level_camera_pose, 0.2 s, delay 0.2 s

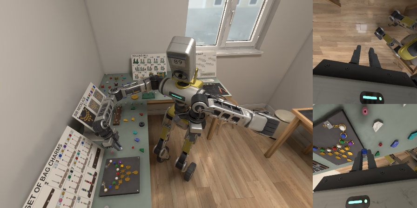R -242 773 528, 34 94 -3, 7 0 100, 15. L 164 560 441, 0 100 1, 12 -1 99, 24. Base. Camera 877, -1 63 78, 100 1 0
R440693382534594497507500600015 L541640360500600501512499599024 B500500500

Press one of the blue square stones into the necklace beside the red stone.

R440693382534594498507500600000 B500500581
